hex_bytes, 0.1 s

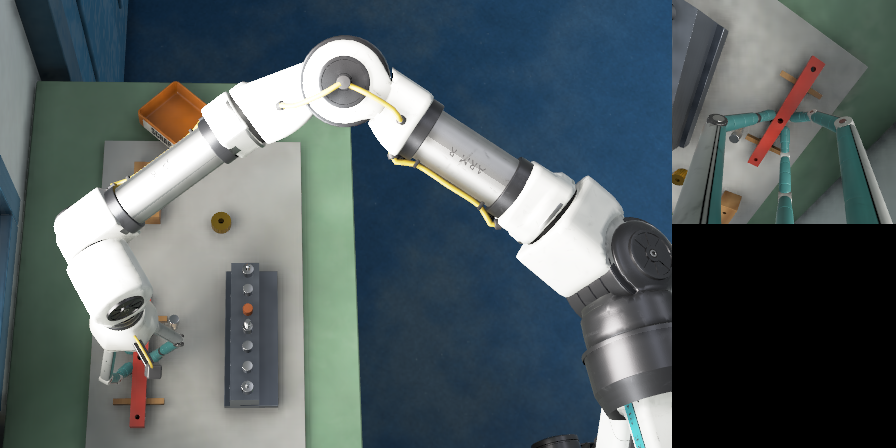R -176 1518 461, 0 100 0, -100 0 -3, 21, tips 0 -21 199, 12 9 198, -12 9 198. Base. Camera 1544, 6 91 40, 100 -7 0

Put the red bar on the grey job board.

7FE8037CC800800800DB58007F480280E80D8047F480D803800800800
